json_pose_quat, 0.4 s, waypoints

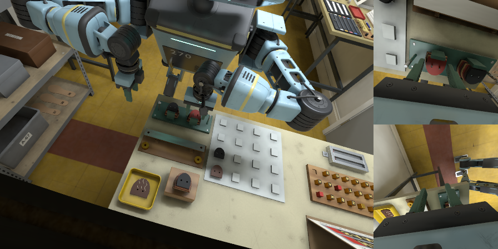R 374 -167 110, 0 0 -100, -100 0 0, 46. L 342 81 51, 0 2 -100, 0 -100 -2, 56. Base. Camera 794 61 650, -55 0 -84, -23 96 15
{"right": {"position": [0.374, -0.167, 0.110], "rotation": [0.002, 0.708, -0.707, 0.000], "gripper": 0.046}, "left": {"position": [0.342, 0.081, 0.051], "rotation": [0.008, -1.000, -0.002, -0.001], "gripper": 0.056}, "base": [0.000, 0.000, 0.000]}

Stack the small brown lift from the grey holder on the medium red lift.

{"left": {"position": [0.346, 0.084, 0.076], "rotation": [0.009, -1.000, -0.002, 0.000]}}
